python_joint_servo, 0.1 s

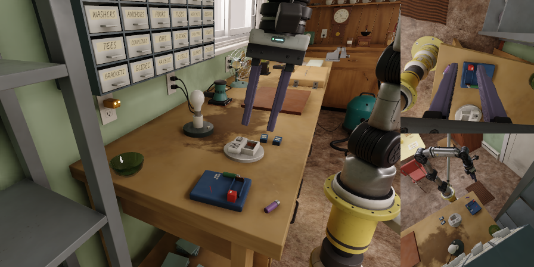R joints -8 -6 9 92 -2 75 134, 349 42 272, 17 -1 -99, 80 -58 14, 30. Camera 545 374 429, -24 -87 -43, -96 28 -3
arm.servo_j([-0.142, -0.104, 0.164, 1.607, -0.033, 1.309, 2.343])
arm.gripper.move(0.030)

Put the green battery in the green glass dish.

arm.servo_j([-0.113, -0.198, 0.222, 1.748, -0.111, 1.148, 2.096])
